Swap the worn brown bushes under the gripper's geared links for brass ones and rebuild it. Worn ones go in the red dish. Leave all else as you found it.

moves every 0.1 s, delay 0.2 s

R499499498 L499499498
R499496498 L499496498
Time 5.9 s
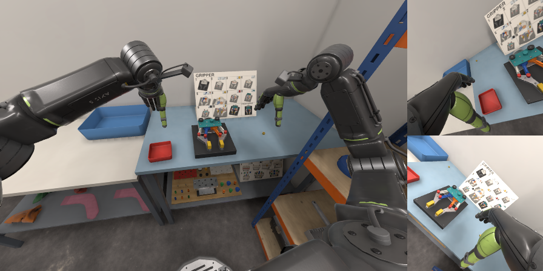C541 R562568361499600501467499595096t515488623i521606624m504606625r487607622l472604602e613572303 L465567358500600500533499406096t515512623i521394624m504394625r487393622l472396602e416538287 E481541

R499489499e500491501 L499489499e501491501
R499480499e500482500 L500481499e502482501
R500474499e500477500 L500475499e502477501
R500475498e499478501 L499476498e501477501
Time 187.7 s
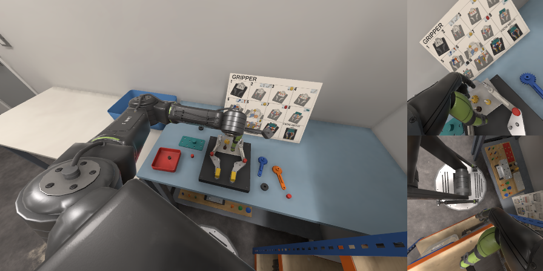C549 R554667195517576437478565573096t515488623i521606624m504606625r487607622l472604602e524592144 L536617346500600500459500409044t515495625i516416625m506457574r490460566l479460559e450572343 E533549

L488503503500535500500t500491500i500512500
L489504503500533500500t500491500i500506500
L491506503500528499500t500491500i500505500
L493508503500524499500t500490500
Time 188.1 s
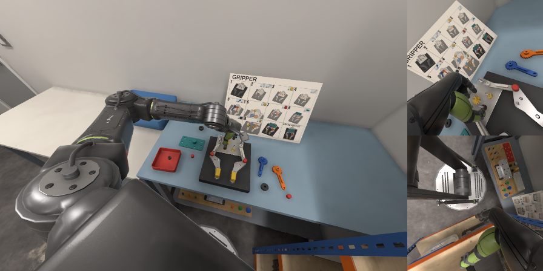C549 R554667195517576437478565573096t515488623i521606624m504606625r487607622l472604602e524592144 L532618347499600500425499434026t515485625i515429626m506457574r490460566l479460559e438569341 E533549

L495512501500516500500t501497499i501507499m500500499r500500499
L498514501500508500500t500496500i500501500m499500500r499500500
L500511500t500496499i500503499m499500500
L501506500500501500500t500497500i499498500m500500501
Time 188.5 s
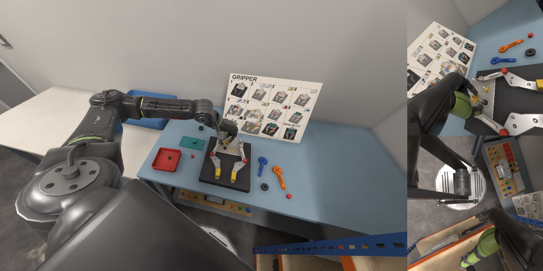C549 R554667195518576437478565573096t515488623i521606624m504606625r487607622l472604602e524592144 L528623348500600500406500465013t515475624i516437625m506457574r490460566l479460559e430568339 E533549

Lt500499500
hold
hold
hold
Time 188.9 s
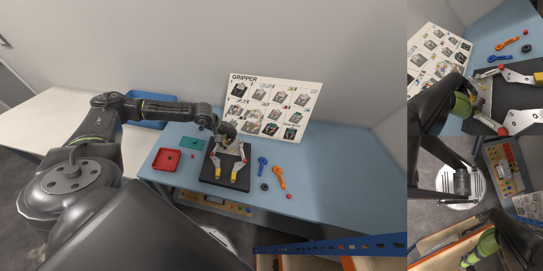C549 R554667195517576437478565573096t515488623i521606624m504606625r487607622l472604602e524592144 L528625348500600500406500467011t515472624i515435625m506457575r490460566l479460559e430568338 E533549

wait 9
L500503499
L500507500
L501509500
L501509500
L501507500
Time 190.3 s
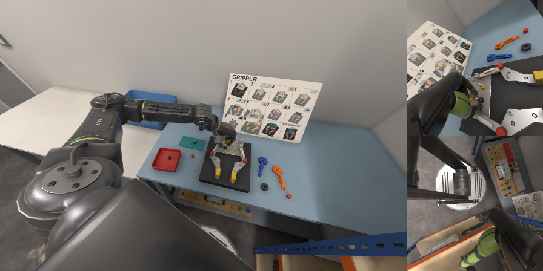C549 R554667195518576437478565573096t515488623i521606624m504606625r487607622l472604602e524592144 L528627348500600500406500467011t515472624i515435625m506457575r490460566l479460559e430569338 E533549

L501506500
L501504500
L501503500t500495500i500504500
hold
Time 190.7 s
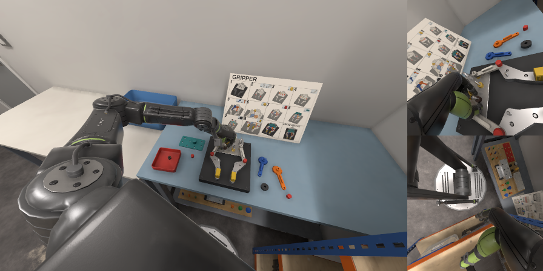C549 R554667195517576437478565573096t515488623i521606624m504606625r487607622l472604602e524592144 L528631348500600500406500467011t515472624i515435625m506457575r490460566l479460559e431571338 E533549

Lt500495500i501504500
Lt500495500i501504500
Lt500495500i501505500
Lt500497499i500503499m500500499
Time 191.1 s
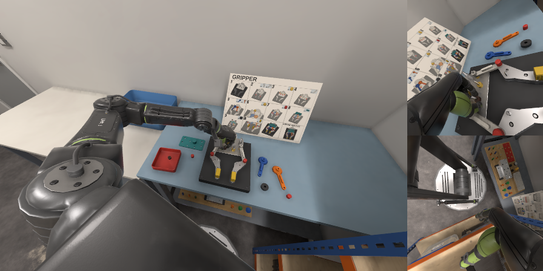C549 R554667195518576437478565573096t515488623i521606624m504606625r487607622l472604602e524592144 L528631348500600500406500467004t515467625i516439626m506457575r490460566l479460559e431571338 E533549

Lt501493497i501507497m500500497r500500498l500500499
Lt501489496i501511496r501500497l500500497
Lm500500497
L500497500t501489497m500500497r500500497l501499498
L500495499m500500497r500500497l501499498
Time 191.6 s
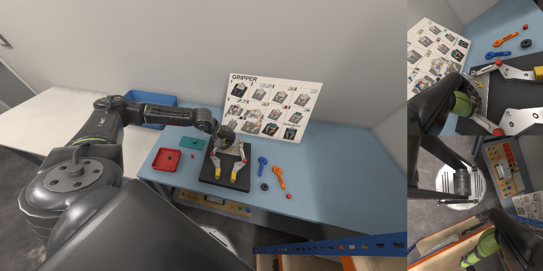C549 R554667195517576437478565573096t515488623i521606624m504606625r487607622l472604602e524592144 L528631348500600500406500467002t515466624i516440625m506456572r490460564l479460558e431571338 E533549

L501490500m500500497r500500497l501499498
L501485500e499491502
L501483500m500500497r500500497l500500498
L501484500
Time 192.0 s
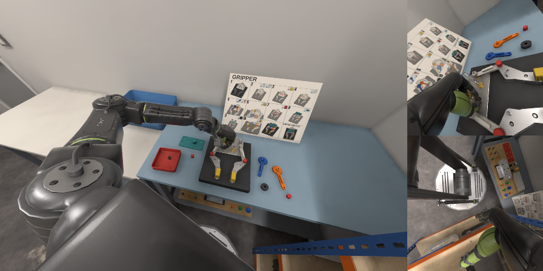C549 R554667195517576437478565573096t515488623i521606624m504606625r487607622l472604602e524592144 L528629348500600500406500467002t515465624i516440625m506456569r490460561l479459555e431570338 E533549

L500486499m500500497r500499498l500500498
L500488500
L501493500m500500497r499499499l500499499
L501497500
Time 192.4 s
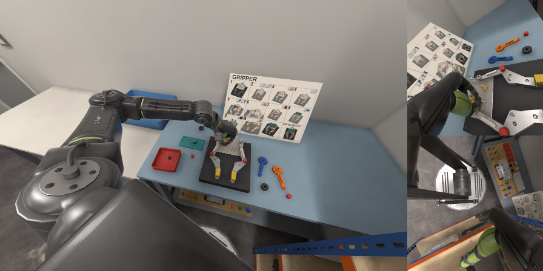C549 R554667195517576437478565573096t515488623i521606624m504606625r487607622l472604602e524592144 L528623348500600500406500467002t515465624i516440625m506456566r491460558l479459552e430567339 E533549

hold
Lm500499499r500499499l500500499
L500499499
L494497498500501500500
L487496497500502500500t500490497r500498499
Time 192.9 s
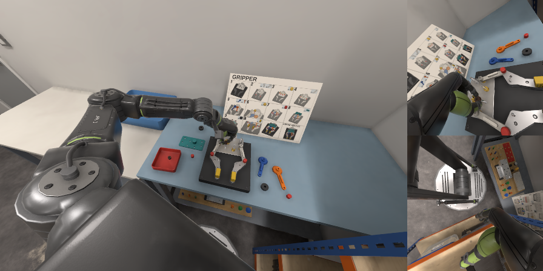C549 R554667195517576437478565573096t515488623i521606624m504606625r487607622l472604602e524592144 L528621348500600500406500467002t515465624i516440625m507455562r490459557l478458551e430566339 E533549

L477496495500503500500
L468498492500505500500
L458499490500508500500
L450499489500509500500
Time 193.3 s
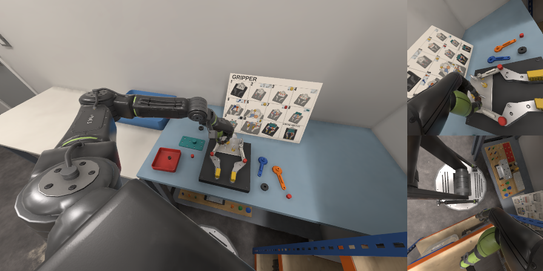C549 R554667195517576437478565573096t515488623i521606624m504606625r487607622l472604602e524592144 L522620347500600500405500470003t515465624i516440625m507455562r490457556l478458551e424565336 E533549

L447499488500509500500
L447500488499509501500
L448500488499509501500
L447500488500509501500
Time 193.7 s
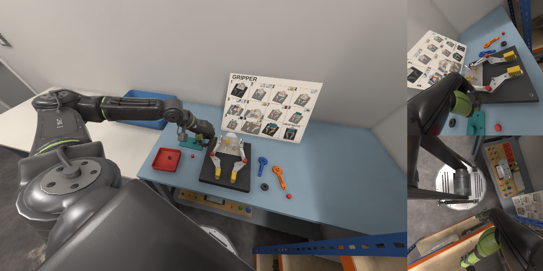C549 R554667195517576437478565573096t515488623i521606624m504606625r487607622l472604602e524592144 L502619342501600501402501482003t515465624i516440625m507455562r490457556l478458551e406558324 E533549

L447500488500509501500
L449501489499509500500e479483459
L456505491499508500500e484490465
L464510493499507501500
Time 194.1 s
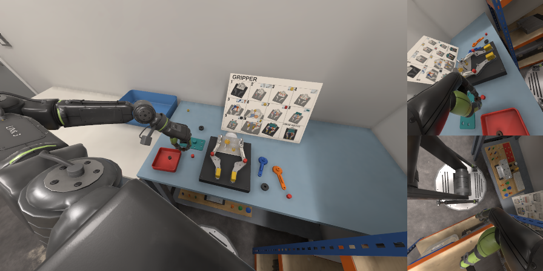C549 R554667195518576437478565573096t515488623i521606624m504606625r487607622l472604602e524592144 L478619336500600501400500495003t515465624i516440625m507455562r490457556l478458551e392549305 E533549

L475516495500505501500
L486520497500503501500
L495517499
L499512500
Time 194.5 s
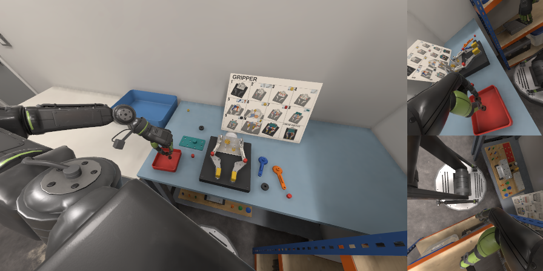C549 R555667195518576437478565573096t515488623i521606624m504606625r487607622l472604602e525592145 L462623333501600500400501505003t515465624i516440625m507455562r490457556l478458551e387545294 E533549

L501505500
hold
hold
hold
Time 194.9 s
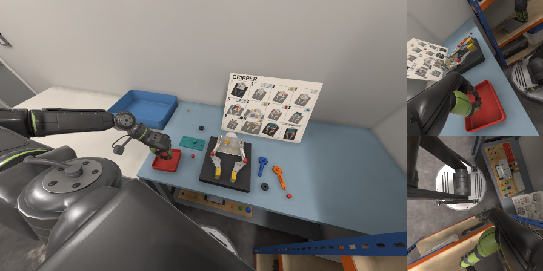C549 R554667195518576437478565573096t515488623i521606624m504606625r487607622l472604602e524592144 L460629332500600500400500506003t515465624i516440625m507455562r490457556l478458551e387546295 E533549

hold
L502500501
hold
L502499501
hold
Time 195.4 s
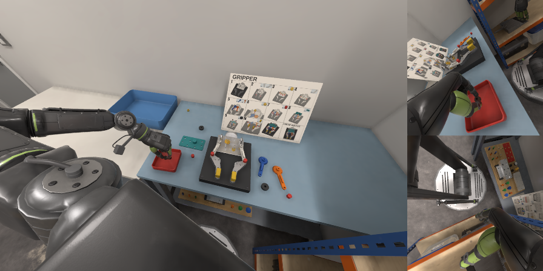C549 R554667195518576437478565573096t515488623i521606624m504606625r487607622l472604602e524592144 L460629333500600500400500506003t515465624i516440625m507455562r490457556l478458551e387546296 E533549

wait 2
L501503500
L501509500
L501515500
L502517500
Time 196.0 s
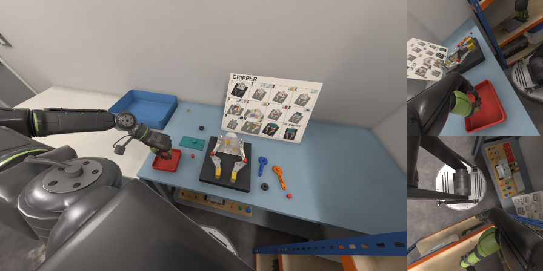C549 R554667195518576437478565573096t515488623i521606624m504606625r487607622l472604602e524592145 L460630333500600500400500506003t515465624i516440625m507455562r490457556l478458551e387546296 E533549

L502516500500501500500
L501513500
L501508500
L501503500t501493498i501508498
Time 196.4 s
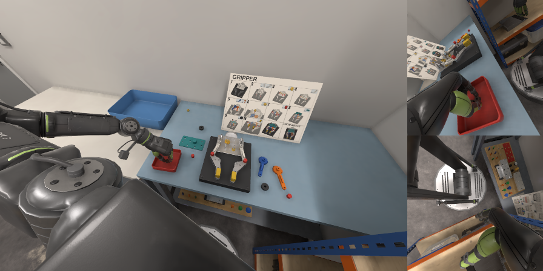C549 R554667195518576437478565573096t515488623i521606624m504606625r487607622l472604602e524592144 L460637333500600500400500507003t515465624i516440625m507455562r490457556l478458551e389548300 E533549

Lt500497499i500503499
Lt500501500i500499500
Lt500503500i500497500
Lt500505500i500495500
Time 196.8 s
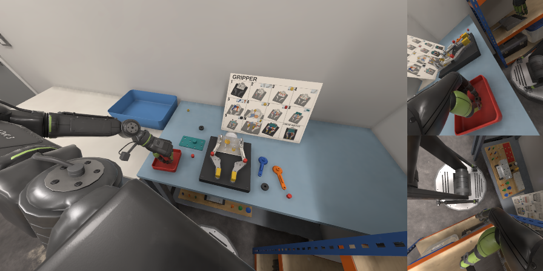C549 R554667195518576437478565573096t515488623i521606624m504606625r487607622l472604602e524592145 L460639333500600500400500507004t515466624i516440625m507455562r490457556l478458551e389548301 E533549

Lt500504500
Li499496500
Lt500502500
Lt500502500
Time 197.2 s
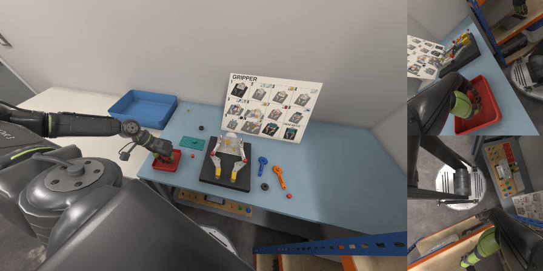C549 R554667195518576437478565573096t515488623i521606624m504606625r487607622l472604602e524592145 L460639333500600500400500507010t515470624i515435625m507455562r490457556l478458551e389548301 E533549

Lt500502500i500498500
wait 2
Lt500502501i500498501m500501511r500503510l501502508
L502499500t501497500i501503500
L502493500t501492498i501508498m500500506r500501505l500501504
L502486502500499500500t501490497i501510497m500500498r500500498l500500499
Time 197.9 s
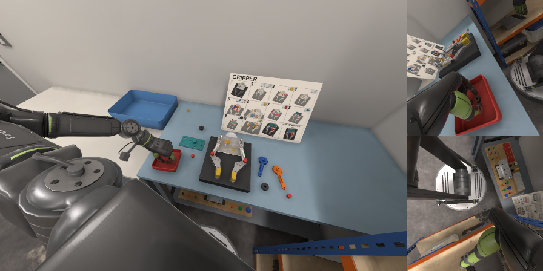C549 R554667195518576437478565573096t515488623i521606624m504606625r487607622l472604602e524592145 L460639333500600500400500507012t515471624i515433625m507456565r490458558l479459553e389548301 E533549

L503480510500496500500t500496499i500504499m500500498r500500498l500500499
L505479520500493500500t499506501i499494501m500500502r500500501l500500501
L507486535500487500500t499512502i499489502m500501504r500500502
L510494549499482500500r500500502l500500502
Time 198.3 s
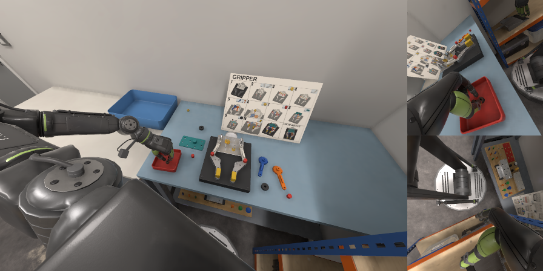C549 R554667195518576437478565573096t515488623i521606624m504606625r487607622l472604602e524592144 L461634334500600500400500504000t516463622i516442623m507456570r490460562l479461556e389547299 E533549

L511498555499480500500t500506501m499500502r500500502
L512499555500479500500
L511499554501479500500l501500501
L511499555501479500500
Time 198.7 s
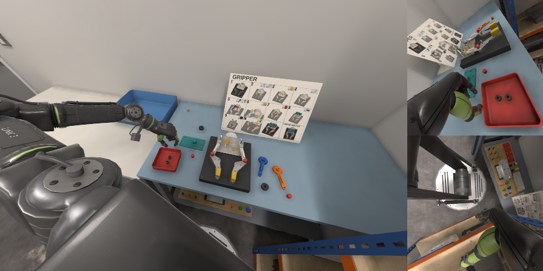C549 R554667195518576437478565573096t515488623i521606624m504606625r487607622l472604602e524592144 L464630356500600499403500476016t515475624i515431625m506457574r490460565l478461559e393551308 E533549

L511499555501479501500
L511499555501479501500
L511499555501479500500
L511500555501479500500e528507528
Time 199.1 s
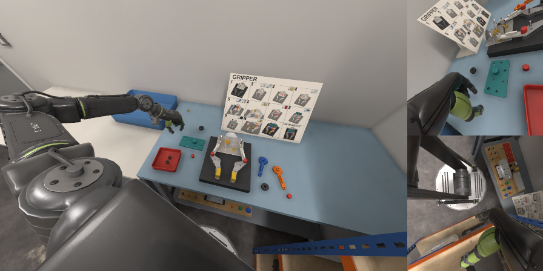C549 R554667195518576437478565573096t515488623i521606624m504606625r487607622l472604602e524592144 L468630377500600499413500451017t515476624i515431625m506457574r490459566l479461559e399555317 E533549

L511500555501479501500e532507528
L511498555501480501500
L509500551501481501500
L509499548501482501500
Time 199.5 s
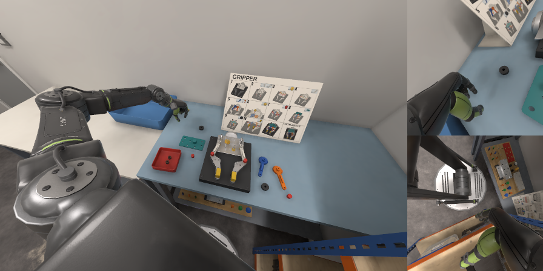C549 R554667195518576437478565573096t515488623i521606624m504606625r487607622l472604602e524592144 L473630404501600499435500424017t515476624i515431625m506457574r490459566l479461559e415561331 E533549

L508500541501484501500
L507503534501487501500
L505506524501490501500
L503508515501494500500
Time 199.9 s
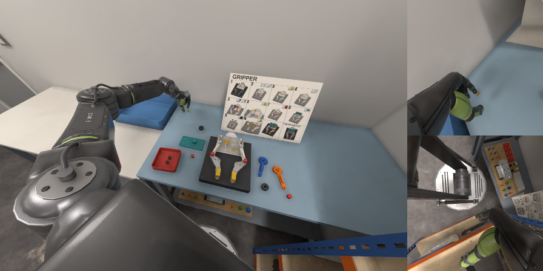C549 R554667195518576437478565573096t515488623i521606624m504606625r487607622l472604602e524592144 L475630421501600499455499411017t515476624i515431625m506457574r490459566l479461559e428563338 E533549

L501507508501497500500
L500504502
hold
hold
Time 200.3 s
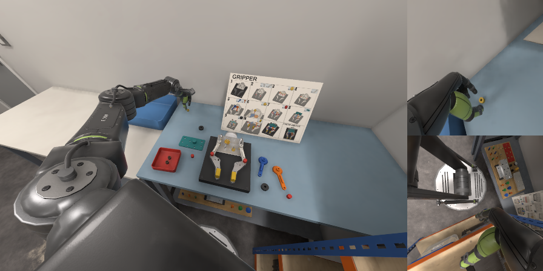C549 R554667195518576437478565573096t515488623i521606624m504606625r487607622l472604602e524592144 L477633429501600499464499407017t515476624i515431625m506457574r490459566l479461559e437566341 E533549

hold
L501499500
hold
L501503500
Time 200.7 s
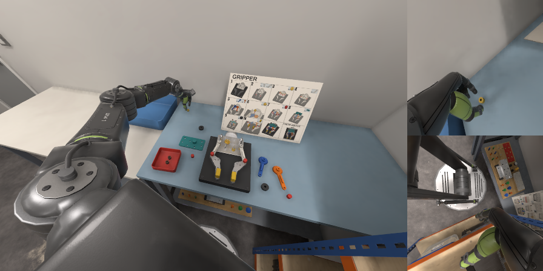C549 R554667195517576437478565573096t515488623i521606624m504606625r487607622l472604602e524592144 L477634429501600500464500407017t515476624i515431625m506457574r490459566l479461559e437567341 E533549

L501507500
L501510500
L501511500
L501509500
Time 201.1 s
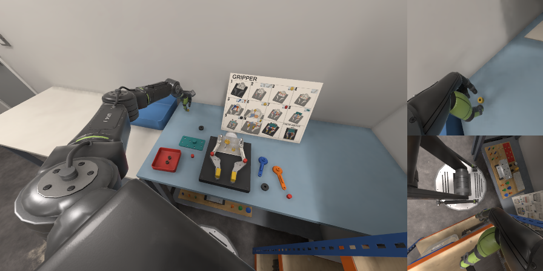C549 R554667195518576437478565573096t515488623i521606624m504606625r487607622l472604602e524592144 L477636430501600500464500407017t515476624i515431625m506457574r490459566l479461559e438568341 E533549

L500505500
L501503499
L501501499
L501501499
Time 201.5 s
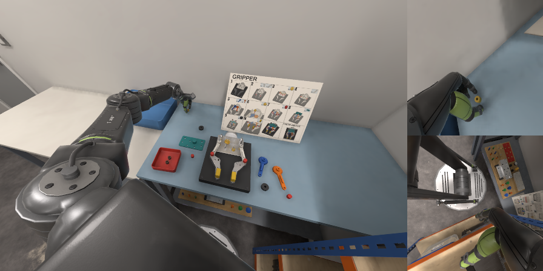C549 R554667195517576437478565573096t515488623i521606624m504606625r487607622l472604602e524592144 L477640430501600500464500407017t515476624i515431625m506457574r490459566l479461559e440570341 E533549

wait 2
L501500499
L501499499t501495500i500503500
hold
Lt500495500i499503500
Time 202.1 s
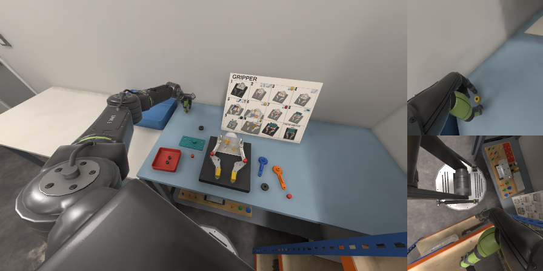C549 R554667195518576437478565573096t515488623i521606624m504606625r487607622l472604602e524592144 L477640430501600500464500407016t515475624i515431625m506457574r490459566l479461559e440570341 E533549

Lt500496500i500504500
Lt500496500
L500499500t500496500i500504500
Lt500496500i500504500
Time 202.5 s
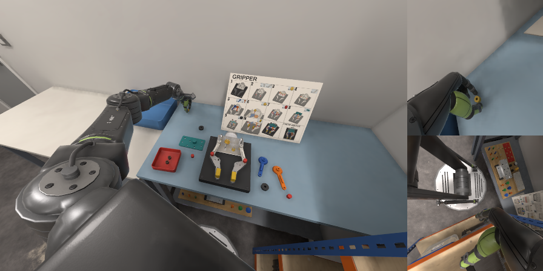C549 R554667195517576437478565573096t515488623i521606624m504606625r487607622l472604602e524592144 L477640430500600500464500407008t515469624i516436625m506457574r490459566l479461559e440570341 E533549

Lt500496500i500504500
Lt500495500i500505500
Lt500497499i500503499
Lt501493497i501507497m500500498r500500498l500500498
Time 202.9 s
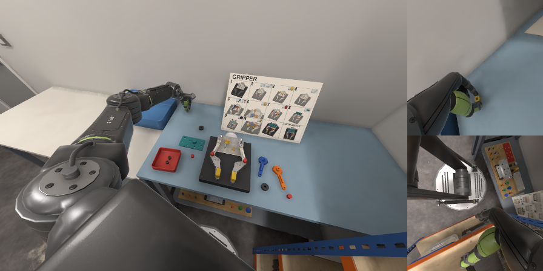C549 R554667195517576437478565573096t515488623i521606624m504606625r487607622l472604602e524592144 L477640430501600500464500407004t515466625i516438626m506457574r490459566l479461559e440570341 E533549

Lt501489496i502511496m500500497r500500497
Ll500500497
L501497499m500500497r500500497
L501494499m500500497r500500497l501499498
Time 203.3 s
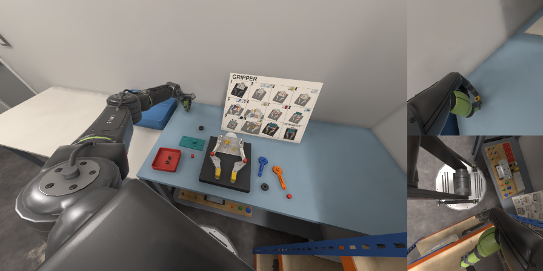C549 R554667195518576437478565573096t515488623i521606624m504606625r487607622l472604602e524592144 L477640430500600500464500407002t515465624i516440625m506456572r490460563l479461557e440570341 E533549

L501490500m500500497r500500497l501499498
L501488500i501509497m500500497r500500497l500499498
L500491499e497492500
Lm500500497r500499497l500500498
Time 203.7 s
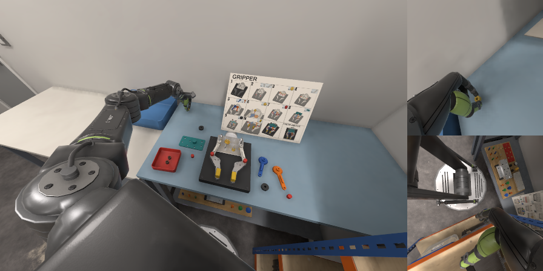C549 R554667195517576437478565573096t515488623i521606624m504606625r487607622l472604602e524592144 L477637430500600500464500407002t515465624i516440625m506456569r490459560l479460555e439569341 E533549

hold
Lm500500497l500499498
Lm500500497r499499499
hold
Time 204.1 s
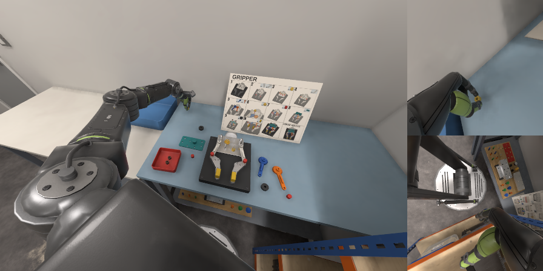C549 R554667195518576437478565573096t515488623i521606624m504606625r487607622l472604602e524592144 L477636430501600500464500407002t515465624i516440625m506456566r491459557l479459552e439567341 E533549

L501498499
hold
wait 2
L500491499
L501482498
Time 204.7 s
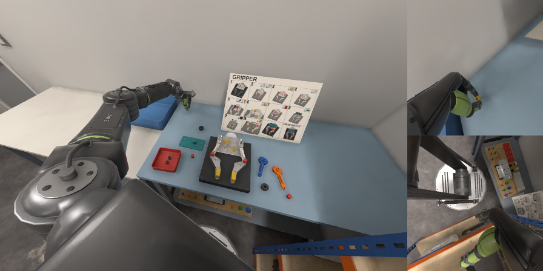C549 R554667195517576437478565573096t515488623i521606624m504606625r487607622l472604602e524592144 L477636430501600500464500407002t515465624i516440625m506456563r490458556l478458551e439567341 E533549

L502471496
L504464493500502501500
L512461482500506500500
L520465469500509500500
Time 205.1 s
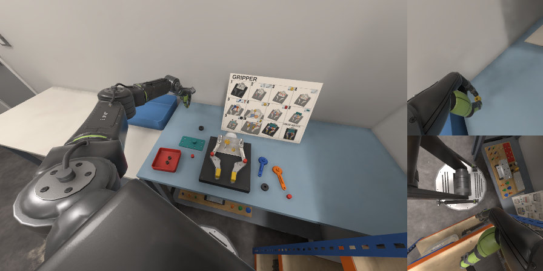C549 R554667195517576437478565573096t515488623i521606624m504606625r487607622l472604602e524592144 L477630429500600500464500407002t515465624i516440625m506456563r490458556l478458551e436564341 E533549

L526479458500512500500
L530492452500514500500
L532500449499516500500e484495492
L533501448499516500500
